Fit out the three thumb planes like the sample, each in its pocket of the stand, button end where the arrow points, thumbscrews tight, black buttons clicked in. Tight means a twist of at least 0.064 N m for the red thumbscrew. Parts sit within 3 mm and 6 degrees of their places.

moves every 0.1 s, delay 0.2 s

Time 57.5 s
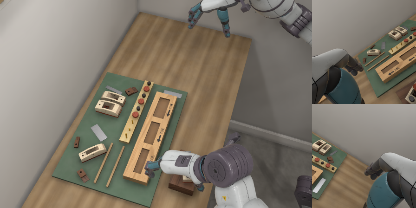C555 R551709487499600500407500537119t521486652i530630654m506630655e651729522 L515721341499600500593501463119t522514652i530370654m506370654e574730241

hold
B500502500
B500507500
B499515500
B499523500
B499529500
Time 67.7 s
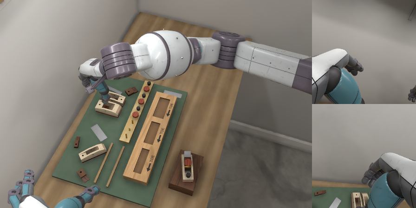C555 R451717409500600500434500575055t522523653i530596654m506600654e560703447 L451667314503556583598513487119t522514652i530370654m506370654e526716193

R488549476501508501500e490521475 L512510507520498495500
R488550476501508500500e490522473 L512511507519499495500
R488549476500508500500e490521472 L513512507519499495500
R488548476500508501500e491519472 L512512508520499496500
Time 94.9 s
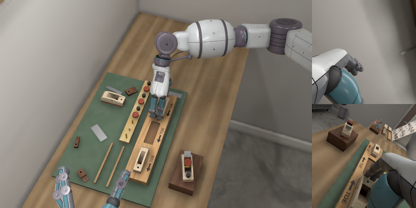C555 R506767440501600496470496405099t522500653i529621656m506619654e620709476 L464677323504483598600500496119t522514652i530370654m506370654e561763220

Rt500497500m500503500
Rt500492500i500503499m500506500
Rt500492500i500505498
Rt500494500i501506498
Ri501505499
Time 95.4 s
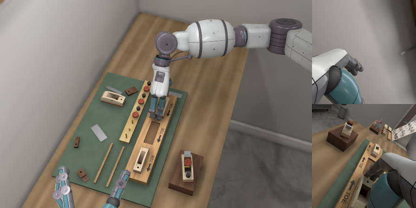C555 R506767440501600496470496405111t522493653i529624655m506624655e620709476 L464677323504483598600500496119t522514652i530370654m506370654e561763220

Ri500504499
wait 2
R500496500t500504500i500494501m500497500
R499490500t500507500i500490501m500493500
R495483502t500510500i500488501m500490500
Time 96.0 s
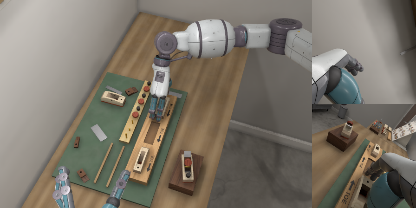C555 R506767440501600496470496405117t521491653i529629654m506625654e620709476 L464677323504483598600500496119t522514652i530370654m506370654e561763220

R488480503t500511500i500489500m500489500
R476481506t500511500i500490500m500489500
R464485510501501500500t500511500i500489500m500489500e465495493
R455491512502501500500t500505500i500490500m500495500e457495490
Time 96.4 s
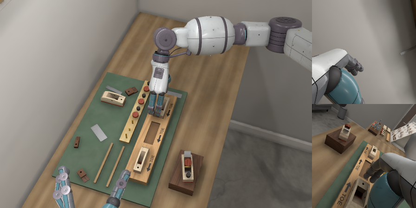C555 R503760441501600496470496405091t522503653i529614655m506614654e615707476 L465676323504483598600500496119t522514652i530370654m506370654e561763220

R450494514t500504500i500496500m500495500e452495486
R449500513502500501500t500499500i500501500m500499500
R448500514t500504500i500499500m500498500
R449503514503501501500t499500500i500499500m500499500
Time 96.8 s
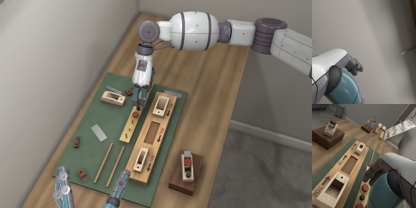C555 R484757446501600497469497405074t522510653i529605655m506605654e596706470 L464677323504483599600500496119t522514652i530370654m506370654e561763220

R451506513t500501500i501500500
R456510512t500507500i500496500m500496500
R464513510502500501500t500501500i500499500m500499500
R477513507t500504500i500497500m500498500
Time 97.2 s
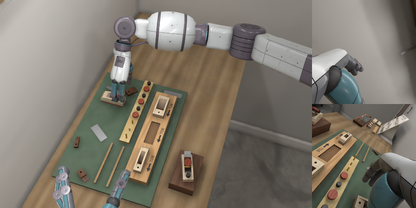C555 R464758451501600498468498405073t521511653i530605655m506604655e574703459 L464677323504483598600500496119t522514652i530370654m506370654e561762220

R488510504t500498500i500501500m500501500
R496505502t500498500m500501500
R499502500502500501500
hold
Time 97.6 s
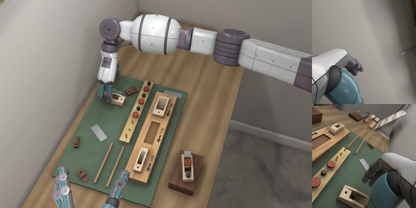C555 R455762454500600499468499405068t522514653i530603655m506602655e565702453 L464677323504483598600500496119t522514652i530370654m506370654e561762220

hold
hold
hold
R500505500t500503500i500497500m500496500
R500510499499500500500t500505500i500495500m500495500e500501500
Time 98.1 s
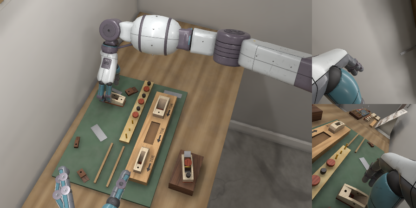C555 R455763454500600501469500405070t521513653i530603655m506603655e566702453 L464677323504483598600500496119t522514652i530370654m506370654e561762220

R500514499m500495500e500502498
R500513499t500504500i500495500m500495500
R500512499500499501500t500504500i500495500m500495500
R501513499t500504500i500495500m500495500
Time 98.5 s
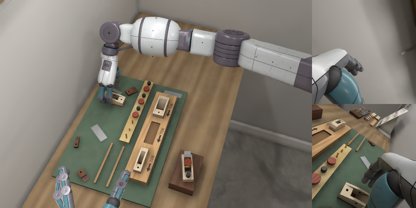C555 R455767454500600500468500405061t522517653i530599655m506598655e566703453 L464677323504483598600500496119t522514652i530370654m506370654e561763220

R500510499t500504500i500494500m500495500
R499505500t500504500i500494500m500495500
Rt500504500i500494500m500495500
R500501500t500504500i500494500m500495500
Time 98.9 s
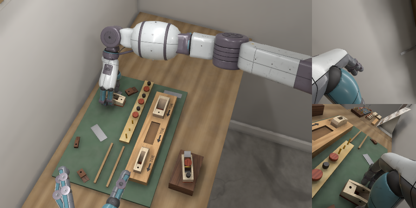C555 R455771453499600500469499405050t522521653i530592655m506592655e565705451 L464677323504483598600500496119t522514652i530370654m506370654e561763220

Rt500505500i500494500m500495500
Rt500505500i500494500m500495500
Rt499505500i500494500m500495500
Rt499505500i500494500m500495500
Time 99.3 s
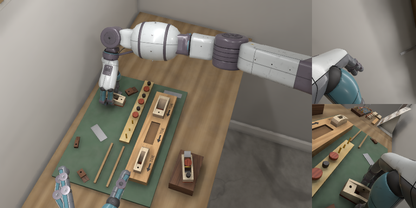C555 R455772453499600500469499405039t522526654i530585655m506586655e565705451 L464677323504483598600500496119t522514652i530370654m506370654e561763220

Rt500501500i500499500m500495500
Rt501506498i500495498m500498499
Rt501513497i500492497m500497498
Rt501519496i500489497m500496498
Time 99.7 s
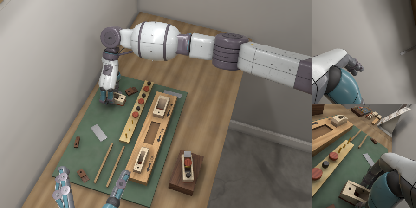C555 R455772453499600500469499405034t521528654i530582655m506582655e565705451 L464677323504483598600500496119t522514652i530370654m506370654e561763220

hold
Ri500489497m500495498
hold
hold
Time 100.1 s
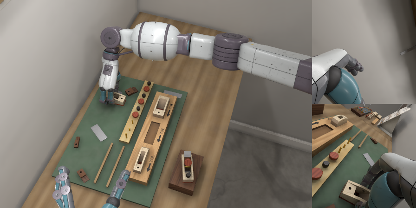C555 R455772453499600500469499405031t521530653i530581655m506582654e565705451 L464677323504483598600500496119t522514652i530370654m506370654e561763220

R500496500
R500491499500501500500
R503484497499503500500
R507481494499506500500
R511480490499512499500
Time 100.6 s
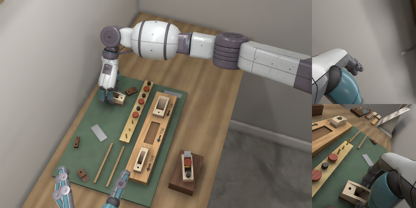C555 R455767452499600499466499406031t521530653i530581655m506582654e567704453 L464677323504483598600500496119t522514652i530370654m506370654e561763220

R515480485499516498500
R518480482499519498500
R519481481499520499500e541502524
R519483480498520499500e539499522
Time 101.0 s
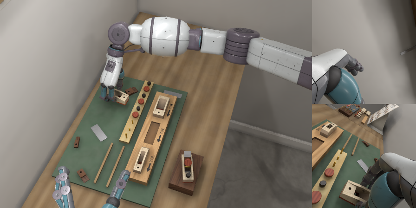C555 R462759446501600499446500416031t521530653i530581655m506582654e580706462 L464677323504483598600500496119t522514652i530370654m506370654e561762220

R518484480498520499500
R518489480498520498500
R518492481498520498500
R518496481499520498500
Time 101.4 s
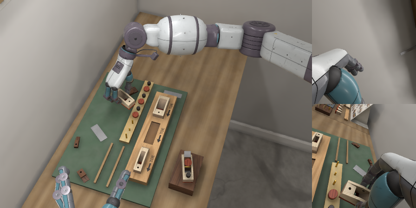C555 R468753439503600498426500432031t521530653i530581655m506582654e595706470 L464677323504483598600500496119t522514652i530370654m506370654e561762220

R518497481499520498500
R518498480499520498500
R518499480499520498500
R518498481500519498500
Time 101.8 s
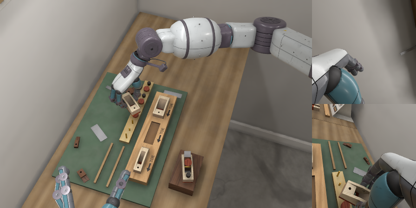C555 R476752431505600495410502456031t521530653i530581655m506582654e605705474 L464677323504483598600500496119t522514652i530370654m506370654e561762220

R518499481500519498500
R518501481500520498500
R518503480500520497500
R518505480501520497500e504504499
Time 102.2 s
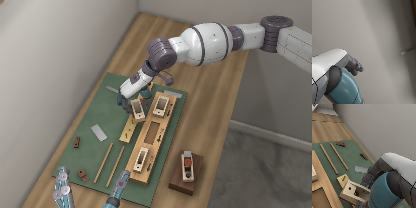C555 R483752423506600493402505483031t521530653i530581655m506582654e611706475 L464677323504483598600500496119t522514652i530370654m506370654e561762220

R517508480501520497500
R517508481501520497500
R517510481500519496500
R515511483501516497500t502517496
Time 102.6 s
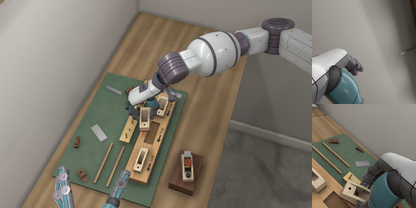C555 R491755415508599492401509512031t521530653i530581655m506582654e612709474 L464677323504483598600500496119t522514652i530370654m506370654e561762220

R511513486501512498500
R507514492501507498500
R503511497500504499500
R501506499500501499500
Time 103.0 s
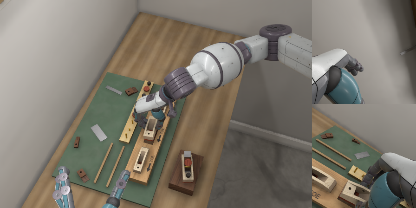C555 R496760409509599491405512530031t522530653i530581655m506582654e612714472 L464677323504483598600500496119t522514652i530370654m506370654e561762220

hold
hold
hold
R499501501500501500500
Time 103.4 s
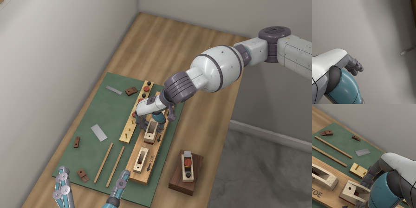C555 R496762409510599491406513531031t522530653i530581655m506582654e612715471 L464677323504483598600500496119t522514652i530370654m506370654e561762220

R498502502500502499500
R498503502
R498503501500501499500
R499504501
R499504501
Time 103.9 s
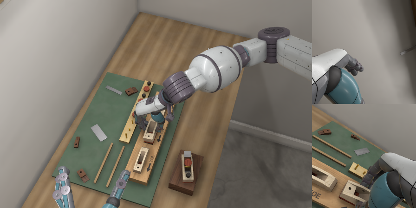C555 R495763410511599490406514533031t522530653i530581655m506582654e611715471 L464677323504483598600500496119t522514652i530370654m506370654e561762220

R499503502501500501500
R499502502502500502500
R501502500504500503500
R502503498506500505500
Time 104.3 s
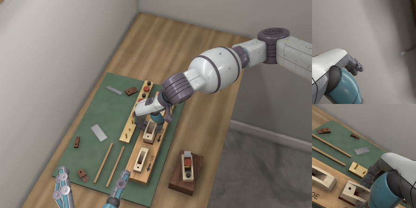C555 R495764411510599492406512533031t522530653i530581655m506582654e611716470 L464677323504483598600500496119t522514652i530370654m506370654e561762220

R503503497506500506500
R504504498504500506500e507501502
R502505498502500504500
R501506499
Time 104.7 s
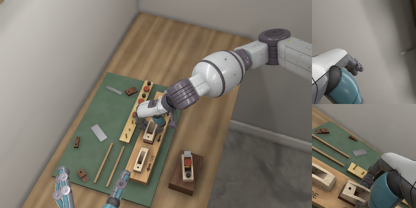C555 R496765410502600499406503534031t522530653i530580654m506582654e613717471 L465677323504483598600500496119t522514652i530370654m506370654e561762220

R499500500 L499500500
L499501500
hold
R500500500
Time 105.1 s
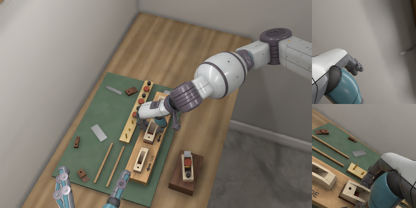C555 R496765410501600500406501534031t522530653i530580654m506582654e613717471 L464677323504483598600500496119t522514652i530370654m506370654e561763220

hold
hold
R500499500498500498500
R500497500497499496500
R499495500494499492500
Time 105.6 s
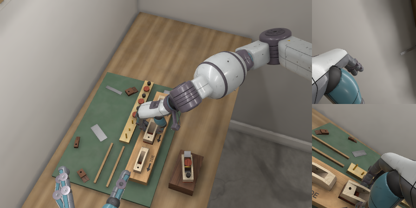C555 R496765410503600498406503534031t522530653i530580654m506582654e613717471 L464677323504483598600500496119t522514652i530370654m506370654e561763220

R498493500493499490500
R497493500493500491500
R498495500495500494500
hold
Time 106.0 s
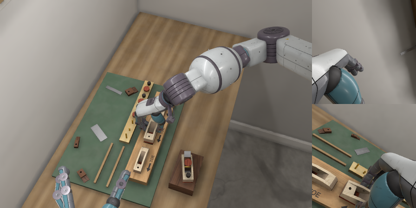C555 R495762409515598489407517532031t522530653i530580654m506582654e609715471 L464677323504483598600500496119t522514652i530370654m506370654e561763220

hold
hold
hold
Rt503518496i499489497
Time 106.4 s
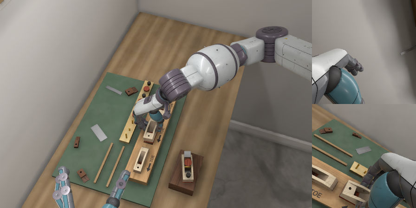C555 R496762410516598488407519531031t522530653i530580654m506582654e609714471 L464677323504483598600500496119t522514652i530370654m506370654e561763220

R500501500
R500503501
R500504501
R499504501
R499504501
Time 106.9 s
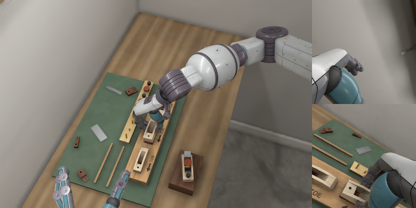C555 R495763410516598488407519531031t522530653i529581655m506582654e609715471 L464677323504483598600500496119t522514652i530370654m506370654e561763220

R499504501
R499503502500500501500
R499502502501500502500
R501502501504500504500
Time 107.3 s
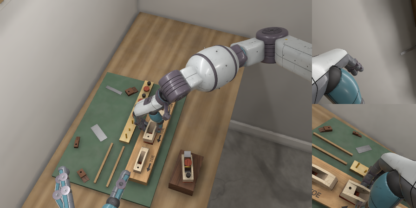C555 R495764410516598488407519531031t522530653i529581655m506582654e609715471 L464677323504483598600500496119t522514652i530370654m506370654e561763220

R502502498507499505500
R503503497506500506500
R503504497504500506500
R502504499
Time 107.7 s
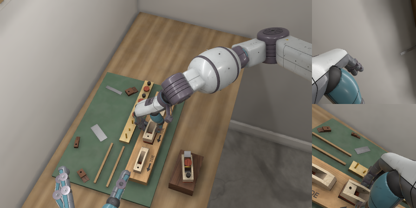C555 R495765410509599495406510532031t522530653i529581655m506582654e611716470 L464677323504483598600500496119t522514652i530370654m506370654e561763220

R501504500
hold
R500501499
hold
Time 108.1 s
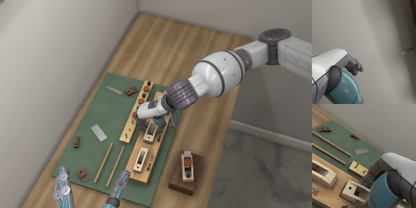C555 R496767410506600497406507532031t522530653i529581655m506581654e613717470 L464677323504483598600500496119t522514652i530370654m506370654e561763220

hold
Rt501513497i500492498m501497499
Rt500505499i500497499m500499500
Rt500499500i500501500m500501500
hold
Rt500499500i500501500m500501500
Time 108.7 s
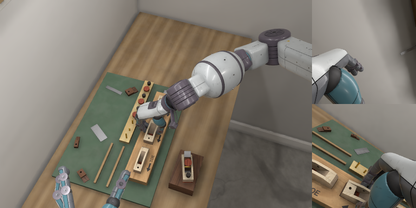C555 R496767410506600497406507532033t522529653i529582655m506582654e613717470 L464677323504483598600500496119t522514652i530370654m506370654e561763220

Ri500501500m500501500
Rt501497500i500503500m500503500
Rt501494500i500509500m500507500
Rt500493500i500510500m500509500
Rt499496500
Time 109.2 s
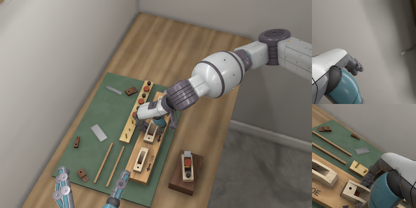C555 R496767410506600497406507532044t522524653i529588655m506588654e613717470 L464677323504483598600500496119t522514652i530370654m506370654e561763220

Rt499500500
hold
hold
hold
R500496500
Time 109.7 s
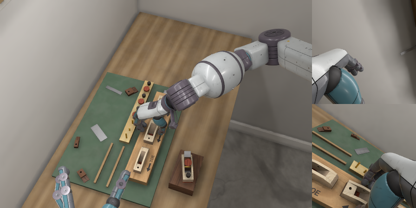C555 R496767410506600497406507532050t521523653i529593655m506593654e613717470 L464677323504483598600500496119t522514652i530370654m506370654e561763220

R500490500
R500482500e497491504
R500478500e496489505
R500479500
R500485500500500500500
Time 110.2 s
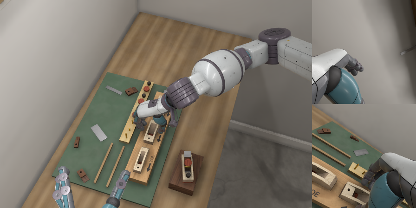C555 R496762410506600497406506532050t521523653i529593655m506593654e612714472 L464677323504483598600500496119t522514652i530370654m506370654e561763220

hold
R500498500
R500500500
hold
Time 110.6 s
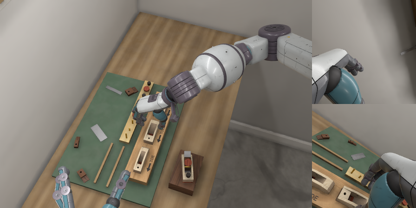C555 R496756410505600497406506532050t521523653i529593655m506593654e611713472 L464677323504483598600500496119t522514652i530370654m506370654e561763220

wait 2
Rt500499500i500502500
Rt500491501i499511502m500489496
Rt500479502i496519502m501473476
Rt500471500i493529499m502464453
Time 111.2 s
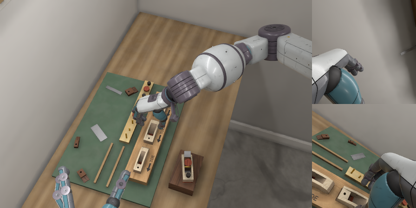C555 R496756410506600497406506532053t521521654i529597655m506591653e611713472 L464677323504483598600500496119t522514652i530370654m506370654e561763220

Rt501477498i494525496m503474446
Rt500483496i496516496m502490465
hold
Rm500500496
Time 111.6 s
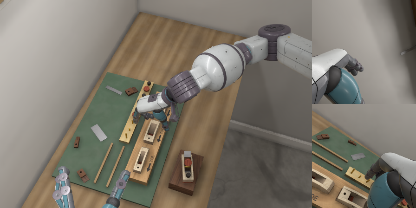C555 R496756410506600497406506532077t522494654i523626654m508555602e611713472 L464677323504483598600500496119t522514652i530370654m506370654e561763220

Rt500498500m500499498
hold
R501500501t500508502i500498501
R504498508t500512501i499495501
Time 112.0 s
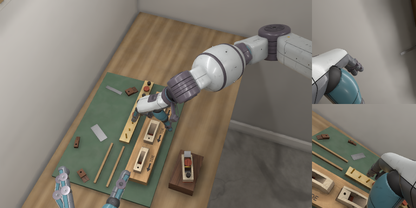C555 R496756410506600497406506532085t521486652i522628653m509555594e611713472 L464677323504483598600500496119t522514652i530370654m506370654e561763220

R507494517t500514501i500492501
R513490530500500501500t500512500i500490501
R519488541501499502500t500511500i500490500
R523491549t500511500i500490500e545472519
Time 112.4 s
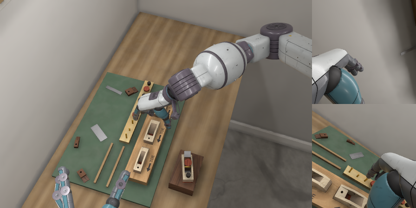C555 R498755414505600497405506532068t521499653i521621655m509554593e616710475 L464677323504483598600500496119t522514652i530370654m506370654e561763220

R524495552501499501500t500506500i500489500e547470517
R524502553500499501500t500505500i500489500e548472513
R523508551500499501500t500504500i500495500e546475509
R522518548501500501500i500496500e541479506
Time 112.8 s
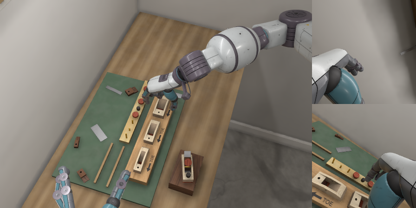C555 R507752435503600499405503531051t521510653i522608655m509554593e635699482 L465677323504483598600500496119t522514652i530370654m506370654e561763220

R521525545501500502500t500499500i500499500
R519532540t500503500i500495500m500500499
R516532533500499501500t500501500i500499500m500500499
R510525521t500503500i500498500
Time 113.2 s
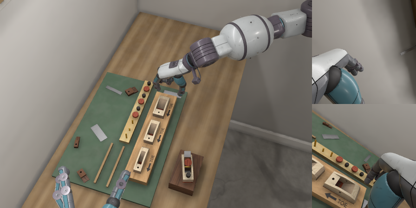C555 R516760454501600500405502530046t522513653i522602655m509554593e650692483 L464677323504483599600500496119t522514652i530370654m506370654e562762220

R505517511t500501500i500501500m500500501
R501508504m500500501
R500503501
hold
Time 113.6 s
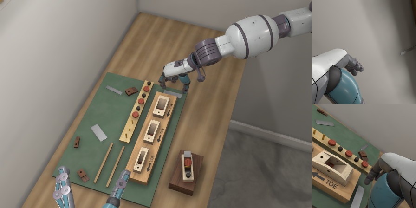C555 R519769462501600499404501529042t522515653i522601655m509554593e654691483 L464677323504483599600500496119t522514652i530370654m506370654e561762220

hold
R500501500
R500503500501500501500
R500505500
